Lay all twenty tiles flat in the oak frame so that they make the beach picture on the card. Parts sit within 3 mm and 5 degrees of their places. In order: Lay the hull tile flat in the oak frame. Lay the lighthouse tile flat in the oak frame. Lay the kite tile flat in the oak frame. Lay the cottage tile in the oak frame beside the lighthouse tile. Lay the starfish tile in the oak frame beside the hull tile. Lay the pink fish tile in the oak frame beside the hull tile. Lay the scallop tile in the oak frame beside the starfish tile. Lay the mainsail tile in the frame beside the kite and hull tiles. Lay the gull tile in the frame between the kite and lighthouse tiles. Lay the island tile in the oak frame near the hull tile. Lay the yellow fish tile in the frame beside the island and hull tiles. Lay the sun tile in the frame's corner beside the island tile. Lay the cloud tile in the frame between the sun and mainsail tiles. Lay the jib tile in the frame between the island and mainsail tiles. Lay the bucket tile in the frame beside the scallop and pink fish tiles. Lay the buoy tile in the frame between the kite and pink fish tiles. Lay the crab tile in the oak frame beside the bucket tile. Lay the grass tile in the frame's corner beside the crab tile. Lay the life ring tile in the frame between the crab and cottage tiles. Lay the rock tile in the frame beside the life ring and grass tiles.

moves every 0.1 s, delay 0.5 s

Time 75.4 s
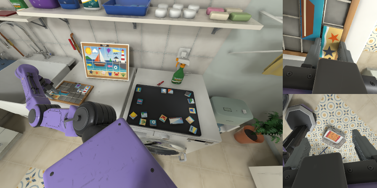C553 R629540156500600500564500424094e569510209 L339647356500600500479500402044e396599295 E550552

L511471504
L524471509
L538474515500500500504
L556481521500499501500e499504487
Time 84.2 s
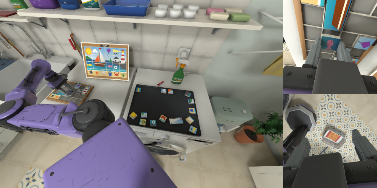C553 R629540156500600500564500424094e569510209 L367643360520598495522500598037e391580287 E550552

L501510500
L501510500
L501509500
L500506500
L500504500
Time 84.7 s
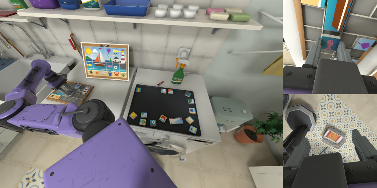C553 R629540156500600500564500424094e569510209 L367643360520598495522500598037e391580287 E550552

hold
hold
L500501500500499500510
L500500500500499500507
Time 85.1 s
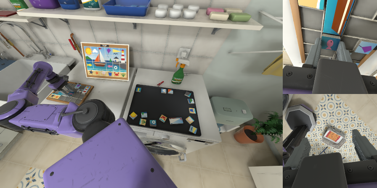C553 R629540156500600500564500424094e569510209 L368647360520598495522500598037e391582287 E550552

hold
hold
hold
hold
